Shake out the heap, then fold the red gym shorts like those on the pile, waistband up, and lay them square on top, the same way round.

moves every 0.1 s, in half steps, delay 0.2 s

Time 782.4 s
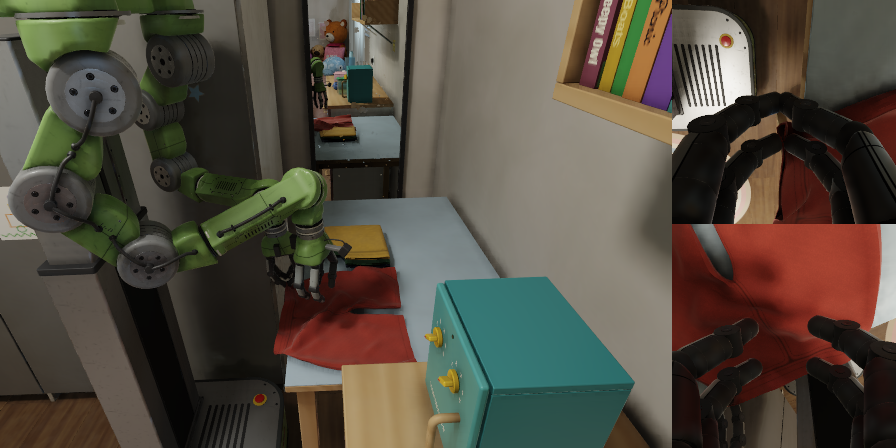C529 R492640435509600503456507410036t518474647i518526647m482526647r482474647e420593401 L463665475511599500599489503000t519501646i518492647m482493647r482508647e387596508

R560494556505506493500
R556498551505506493500
R555500549507506493500
R553502547507506493500
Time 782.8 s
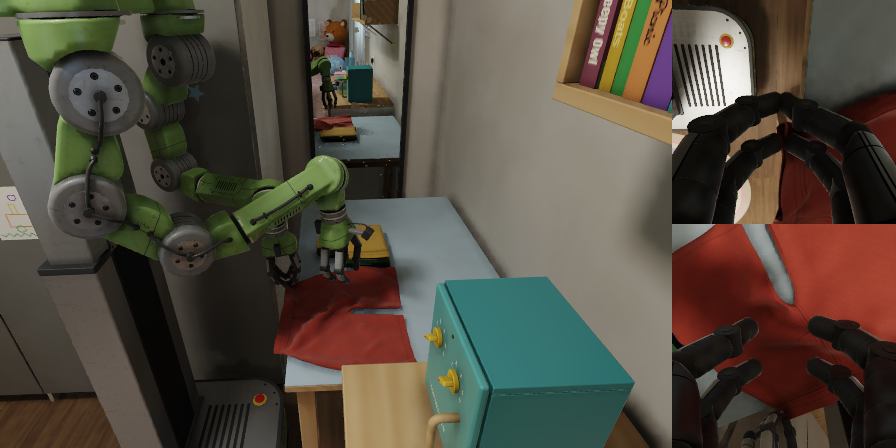C529 R505638448514599505452511413036t518474647i518526647m482526647r482474647e433593408 L463665475511599500599489503000t519501646i518492647m482493647r482508647e387596508

R553502547507508493500
R551502546505508493500
R549504546505506495500
R549506544507506495500
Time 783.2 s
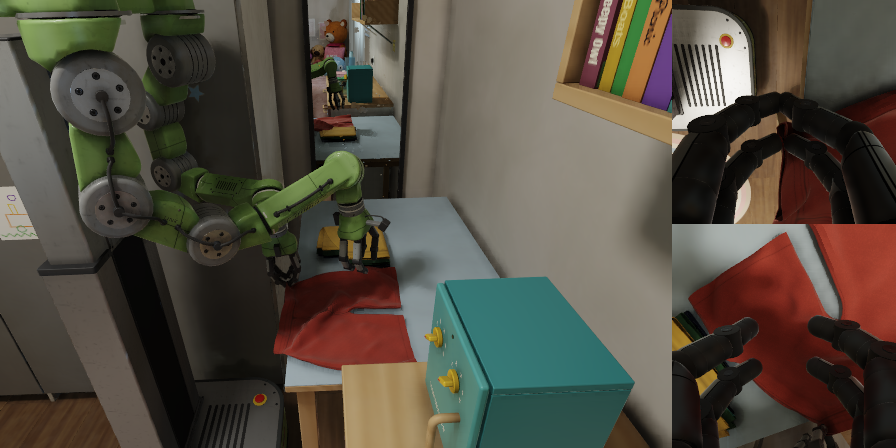C529 R517638458518598508449516416036t518474647i518526647m482526647r482474647e442591415 L463665475511599500599489503000t519501646i518492647m482493647r482508647e387596508

R547508542507506493500
R545510542507506493500
R543512542507506493500
R544512540507508495500
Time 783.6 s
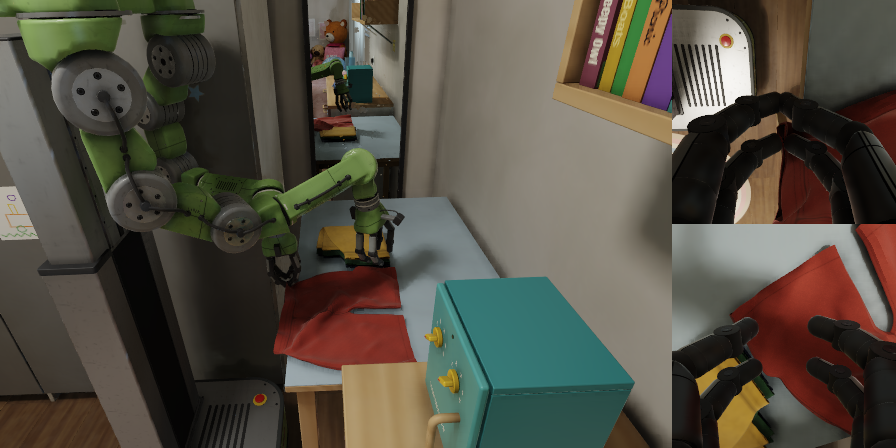C529 R528640467522597510446521419036t518474647i518526647m482526647r482474647e450588421 L463665475510599500599489503000t519501646i518492647m482493647r482508647e387596508

R542514537507506495500
R540516537507506495500
R531514526507504495500
R515506512
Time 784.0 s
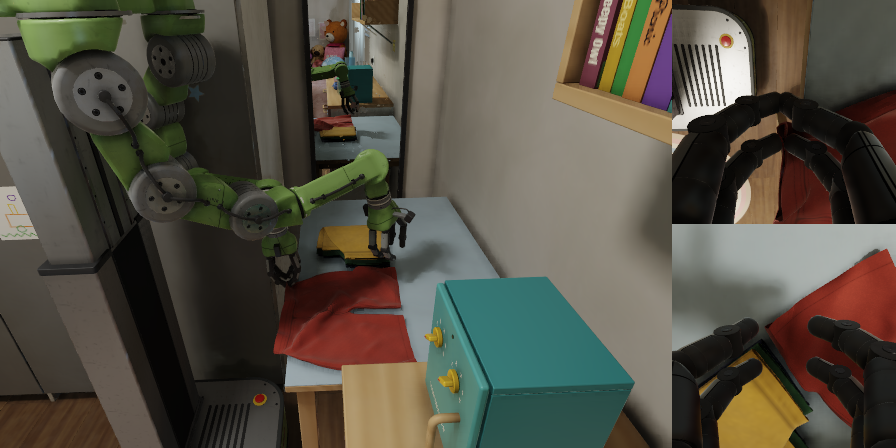C529 R538643477526596513442526422036t518474647i518526647m482526647r482474647e457585426 L463665475511599500599489503000t519501646i518492647m482493647r482508647e387596508

R502502500502502498500
hold
hold
hold
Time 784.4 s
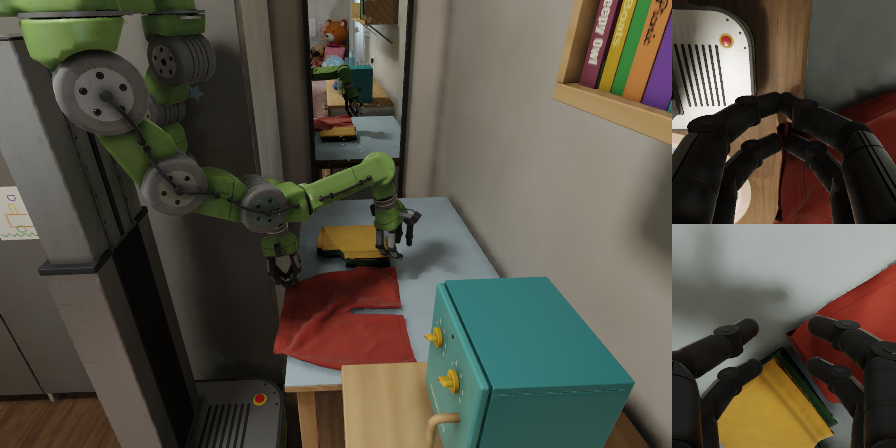C529 R540644479527595514441528424036t518474647i518526647m482526647r482474647e459584427 L463665475510599500599490503000t519501646i518492647m482493647r482508647e387596508

hold
hold
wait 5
L498498500e498506500
R498498498 Le498514502
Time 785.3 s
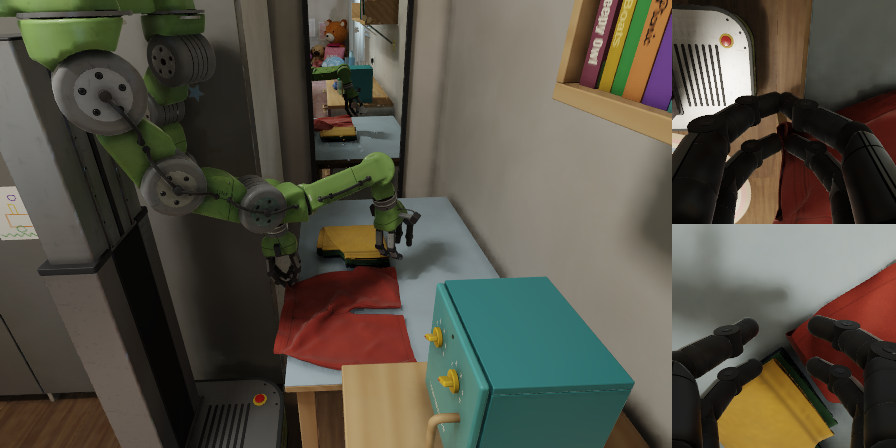C529 R540644479527595514442528424036t518474647i518526647m482526647r482474647e459584427 L463665475510599500599490503000t519501646i518492647m482493647r482508647e387596508

Re500518500 Le498520502
Re502522500 L498498498e500524500
Re502526502 Le500530500
Re504528502 Le500532500
